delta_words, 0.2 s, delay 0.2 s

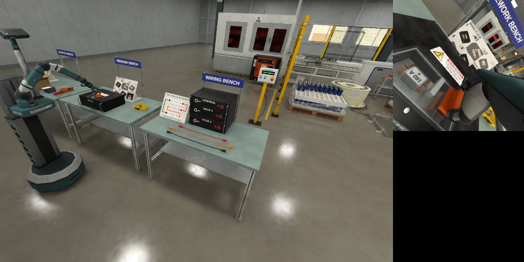R -1201 832 2079, 15 99 -7, 46 -1 89, 29, tips 13 17 124, 14 77 125, 6 45 63. Base. Camera 1804, 3 53 85, 100 -6 0

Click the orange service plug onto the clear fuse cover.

R left 1 down 16 tipaway 0 close 15t505533491i505468491m500500500 B500500500
